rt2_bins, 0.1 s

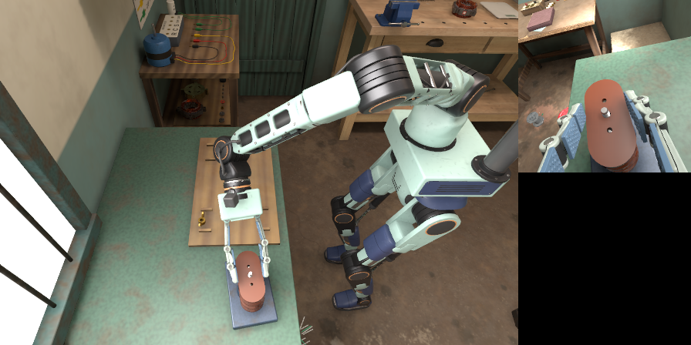R 526 345 124, -15 79 -59, 98 17 -3, 57. Base. Camera 533 640 814, -4 -65 -76, -100 2 3

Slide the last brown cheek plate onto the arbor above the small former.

0 128 128 128 128 128 128 172 128 128 128
